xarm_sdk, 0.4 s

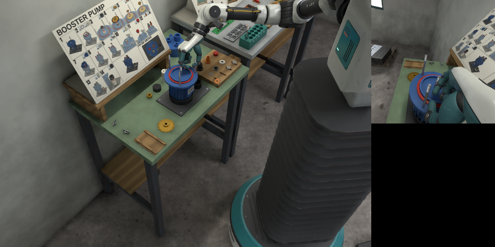R 457 -340 925, -3 45 -89, 91 38 16, 4, tips 17 33 107, 18 61 108, 7 43 74, -10 41 66, -21 39 60. Base. Camera 574 733 1898, -6 -63 -77, -100 9 0
arm.set_servo_cartesian([457.2, -339.6, 924.6, 170.0, -25.3, 116.8])
arm.set_gripper_position(33)
arm.move_thumb(17.3, 33.4, 106.9)
arm.move_index(17.9, 60.8, 108.2)
arm.move_middle(6.7, 43.4, 73.6)
arm.move_ring(-10.0, 40.7, 65.6)
arm.move_little(-21.5, 38.8, 59.6)
base.move(0.0, 0.0, 0.0)

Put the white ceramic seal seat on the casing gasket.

arm.set_servo_cartesian([455.2, -347.2, 948.8, 170.0, -25.3, 116.8])
arm.move_thumb(17.3, 33.5, 106.9)
arm.move_index(17.9, 60.8, 107.4)
arm.move_middle(6.7, 43.4, 73.7)
arm.move_ring(-10.0, 40.8, 65.7)
arm.move_little(-21.2, 38.7, 59.6)
base.move(0.0, -0.1, 0.0)
